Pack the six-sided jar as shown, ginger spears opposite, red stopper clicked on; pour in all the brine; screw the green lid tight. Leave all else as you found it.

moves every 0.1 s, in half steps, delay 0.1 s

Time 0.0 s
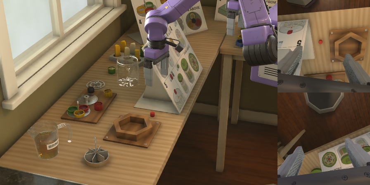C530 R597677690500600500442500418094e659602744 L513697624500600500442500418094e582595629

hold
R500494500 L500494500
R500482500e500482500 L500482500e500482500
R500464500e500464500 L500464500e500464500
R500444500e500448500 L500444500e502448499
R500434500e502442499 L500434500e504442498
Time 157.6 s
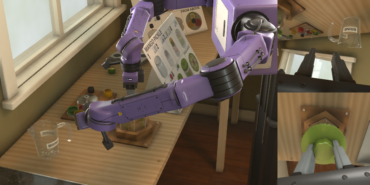C530 R490708604500600500519500598041e511644684 L452697559465553577409501458038e549637508

R499502503
hold
R499502503500510500500
hold
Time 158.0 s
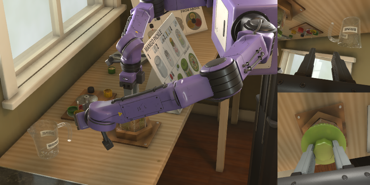C530 R490709604500600500538500592040e511645684 L452697559465553577409501458038e549637508

hold
hold
hold
hold
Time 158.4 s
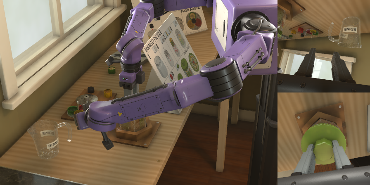C530 R490709604500600500538500592040e511645684 L452697559465553577409501458038e549637508

hold
hold
hold
hold
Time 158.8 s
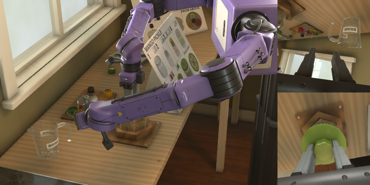C530 R490709604500600500538500592040e511645684 L452697559465553577409501458038e549637508

hold
hold
hold
hold
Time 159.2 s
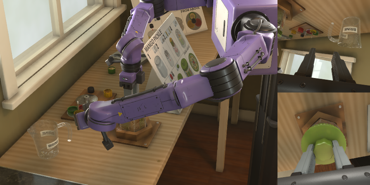C530 R490709604500600500538500592040e511645684 L452697559465553577409501458038e549637508

hold
hold
hold
hold
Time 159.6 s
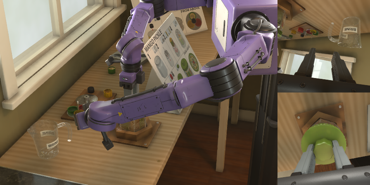C530 R490709604500600500538500592040e511645684 L452697559465553577409501458038e549637508

hold
hold
hold
hold
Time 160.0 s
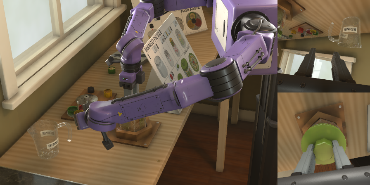C530 R490709604500600500538500592040e511645684 L452697559465553577409501458038e549637508

hold
hold
hold
hold
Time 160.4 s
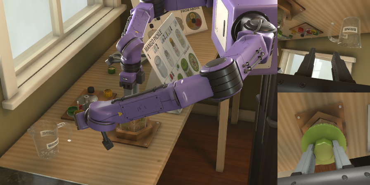C530 R490709604500600500538500592040e511645684 L452697559465553577409501458038e549637508

hold
hold
hold
hold
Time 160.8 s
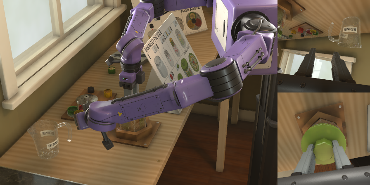C530 R490709604500600500538500592040e511645684 L452697559465553577409501458038e549637508

hold
hold
hold
hold
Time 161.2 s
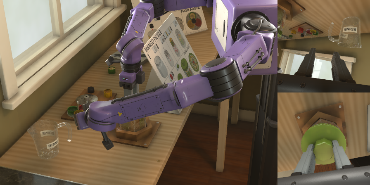C530 R490709604500600500539500592040e511645684 L452697559465553577409501458038e549637508

hold
hold
hold
hold
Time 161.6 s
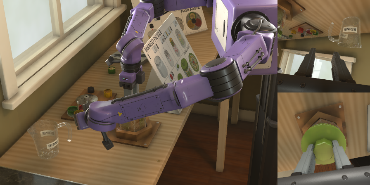C530 R490709604500600500539500592040e511645684 L452697559465553577409501458038e549637508

hold
hold
hold
hold
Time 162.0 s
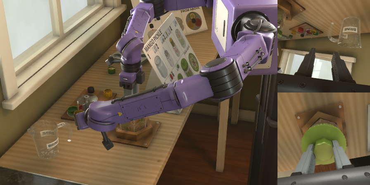C530 R490709604500600500539500592040e511645684 L452697559465553577409501458038e549637508

hold
hold
hold
hold
